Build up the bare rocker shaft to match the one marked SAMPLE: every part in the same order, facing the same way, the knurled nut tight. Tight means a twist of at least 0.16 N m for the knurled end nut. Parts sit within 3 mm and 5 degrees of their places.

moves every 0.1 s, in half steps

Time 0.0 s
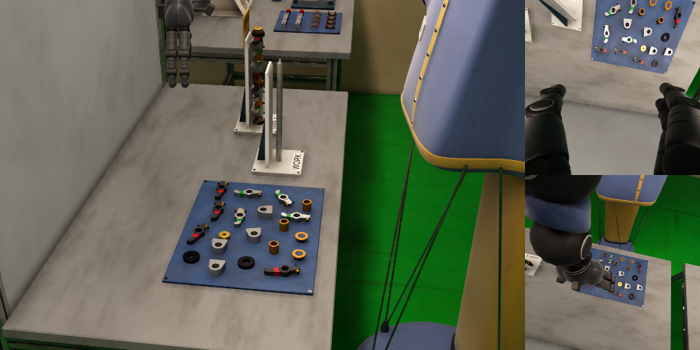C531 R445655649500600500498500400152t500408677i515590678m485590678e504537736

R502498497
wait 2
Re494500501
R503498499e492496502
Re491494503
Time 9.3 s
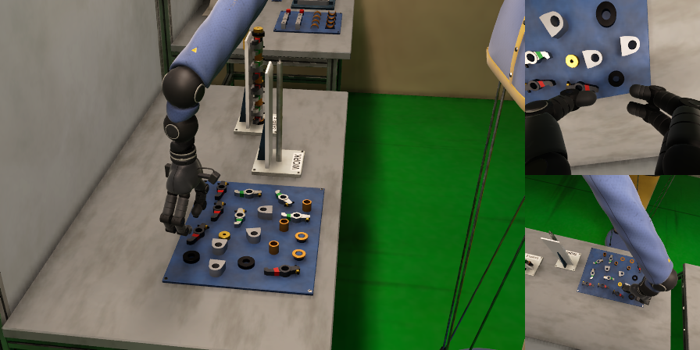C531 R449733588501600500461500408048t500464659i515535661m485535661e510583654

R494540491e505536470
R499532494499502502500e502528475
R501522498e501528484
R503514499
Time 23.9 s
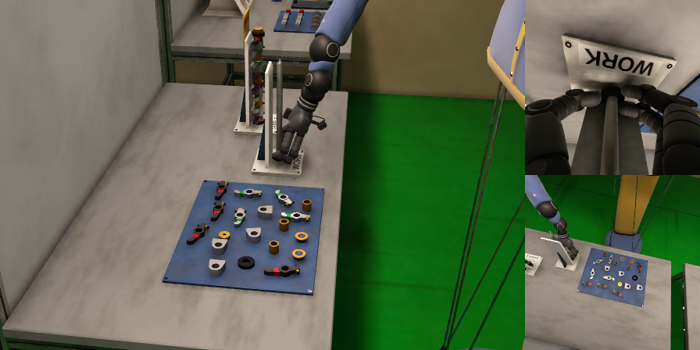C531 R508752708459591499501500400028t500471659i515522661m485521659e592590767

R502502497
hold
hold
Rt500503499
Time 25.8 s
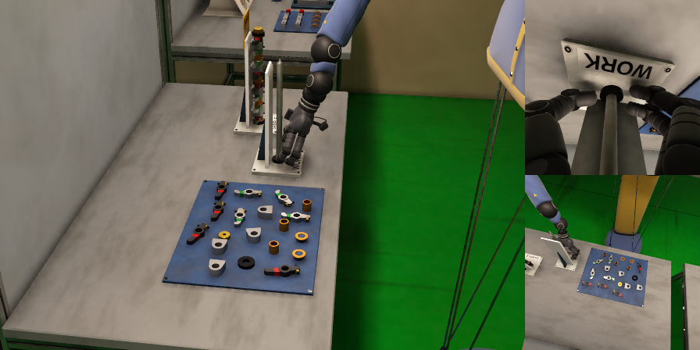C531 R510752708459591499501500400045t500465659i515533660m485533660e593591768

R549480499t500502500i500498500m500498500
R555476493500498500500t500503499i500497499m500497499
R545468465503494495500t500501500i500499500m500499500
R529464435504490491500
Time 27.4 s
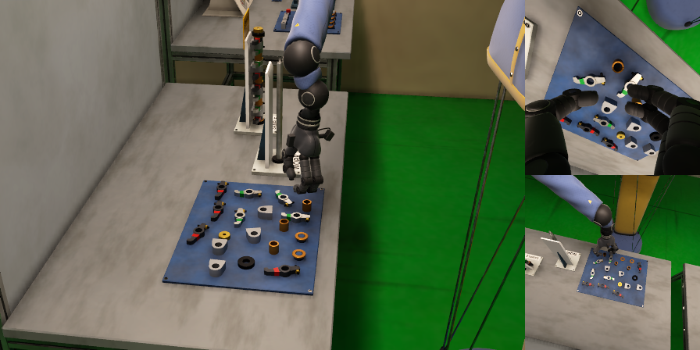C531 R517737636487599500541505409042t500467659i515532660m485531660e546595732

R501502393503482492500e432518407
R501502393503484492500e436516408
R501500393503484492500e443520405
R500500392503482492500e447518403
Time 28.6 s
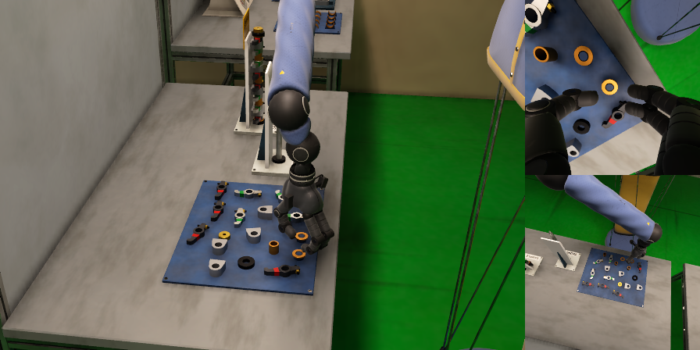C531 R517745585501600500565500424042t500467659i515532660m485531660e521607681

hold
hold
hold
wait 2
R502500501
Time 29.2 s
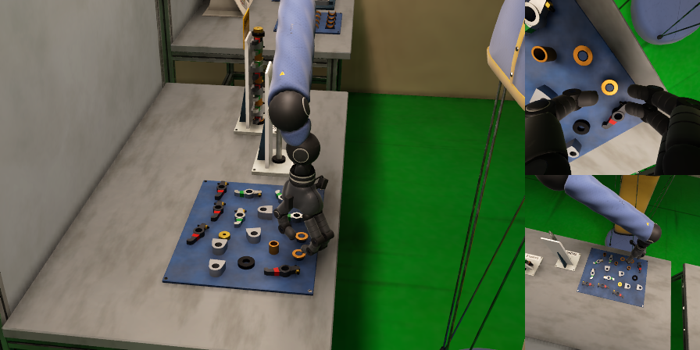C531 R517746585500600500565500424042t500467659i515532660m485531660e521608681

hold
hold
hold
R501510503
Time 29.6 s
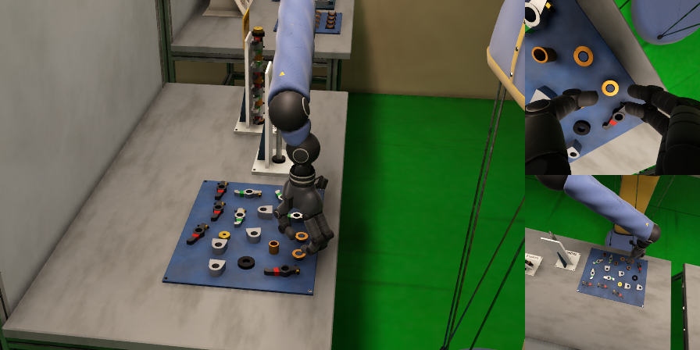C531 R517746586500600500565500424042t500467659i515532660m485531660e521608681

R500524507
R501532506
R502530501
R503522499
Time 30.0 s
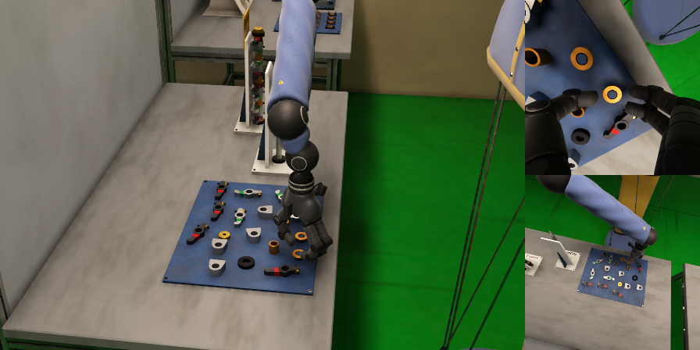C531 R517753587501600500565500424042t500467659i515532660m485531660e523612681

R503514499
hold
hold
hold
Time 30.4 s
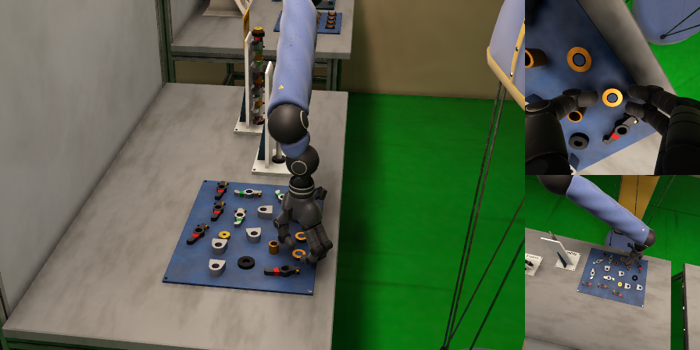C531 R517755587500600500565500424042t500467659i515532660m485531660e523613681

Rt500505500i500495500m500495500
hold
Rt500505500i500495500m500495500
Rt500503500i500495500m500495500
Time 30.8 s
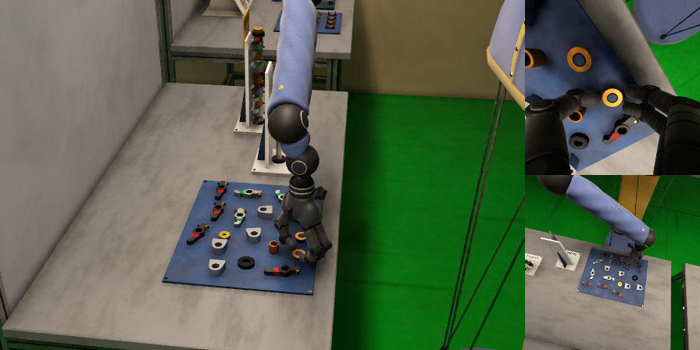C531 R517755587500600500565500424032t500472659i515527660m485526660e523613681

Rt500503500i500495500m500495500
Ri500495500m500495500
Rt500503500i500495500m500495500
Rt500504500i500495500m500495500
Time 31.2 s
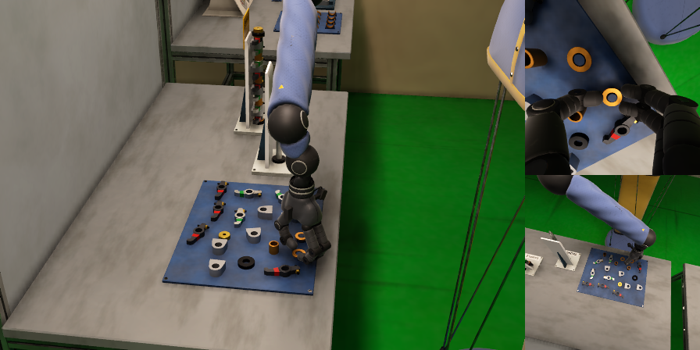C531 R517755587500600500565500424024t500475659i515521660m485521660e523613681

Ri500495500m500495500
Rt500499499i500495500m500500499
Rt500501499i500499500m500498499
Rt500504497i500499498m500497498
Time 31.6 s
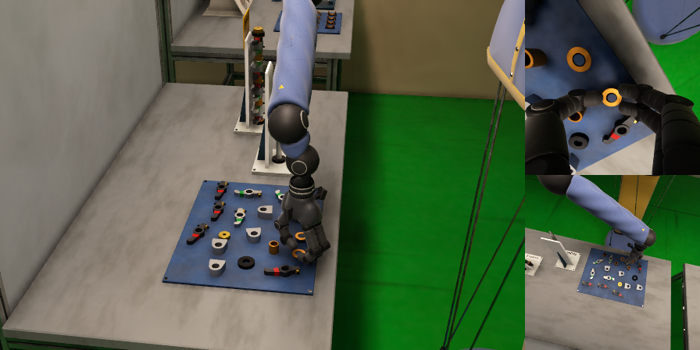C531 R517755587500600500565500424022t500474659i515518661m485521660e523613681

Rt500504498i500500499
Rm500497499
Rt500503499
hold
hold
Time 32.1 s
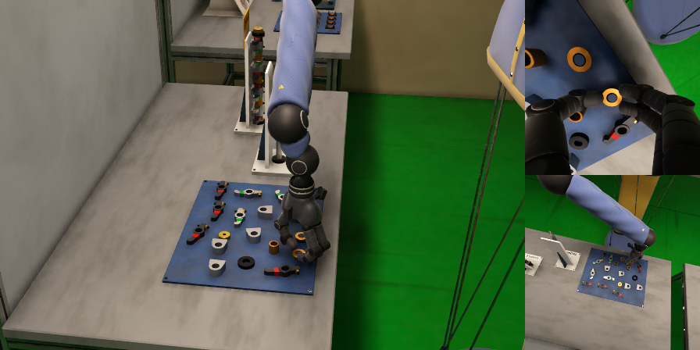C531 R517755587500600500565500424022t500475659i515518660m485521661e523613681

R501490498e496490499
R501478498
R502462501i500498499
R501450506m500496498
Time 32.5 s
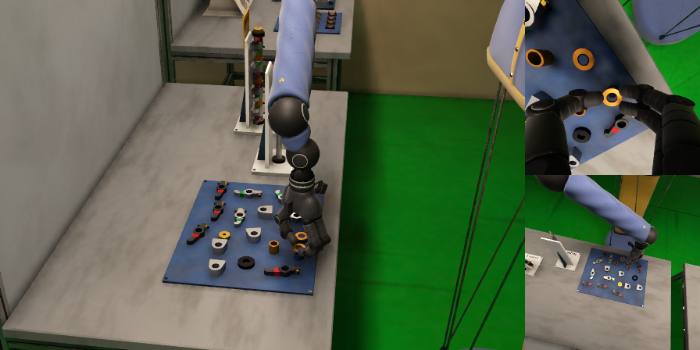C531 R517749588500600500565500424022t500475659i515518660m485521661e522610682

R498436521500504500500
R499428538500508500500t500504498
R496422560500512500500e510444569
R497424573500516500500
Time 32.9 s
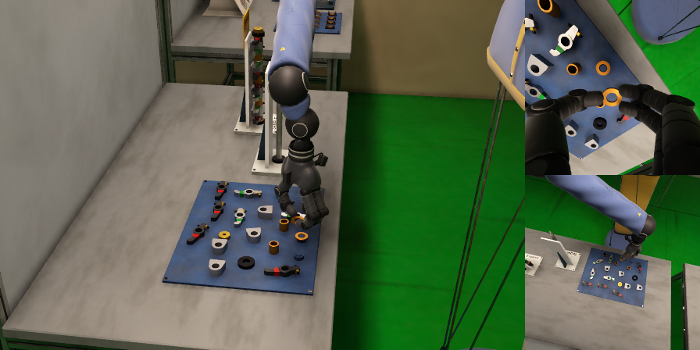C531 R516734598499600499560500420022t500475659i515518660m485521661e523600693

R495426580501516498500
R495426580501516498500
R494426578501516498500
R494426578503516499500e534442580
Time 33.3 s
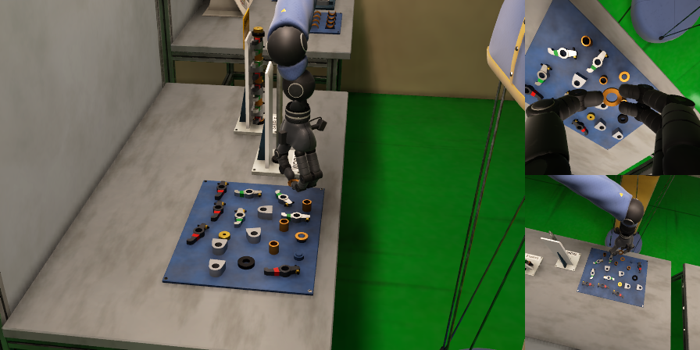C531 R515718616499600499549500413022t500475659i515518660m485521661e530589712

R496426579501516498500e539442576
R496426579501516498500e544448575
R495426580501516498500e550450576
R496426579503516499500e551450572
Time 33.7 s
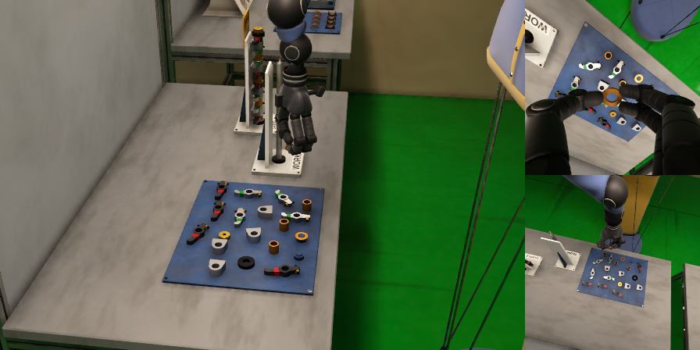C531 R514704632500600499540499408022t500475659i515518660m485521661e539576728

R496424579503516499500e555452570
R494426578501516498500e558452567
R493426579501516498500
R494426578501516498500
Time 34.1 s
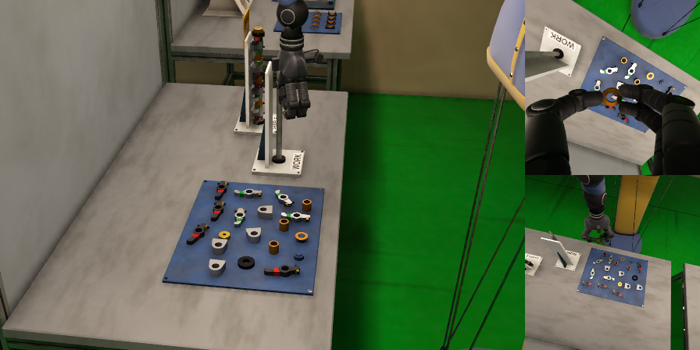C531 R512688649500600499528499404022t500475659i515518660m485521661e552566743

R495428580501516498500
R495430583503516499500
R496436586503514499500e568468552
R494442589501514498500e571476549
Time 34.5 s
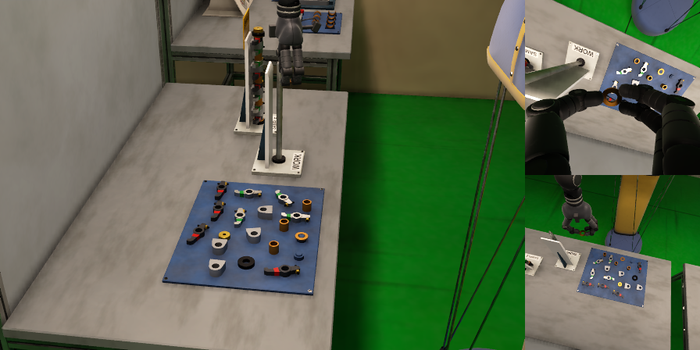C531 R510672671500600499516499401022t500475659i515518660m485521661e567558756

R493452594501514498500e572482547
R494462599503514499500e573486546
R494474604502512501500e566474534
R495486602502510501500e562478529
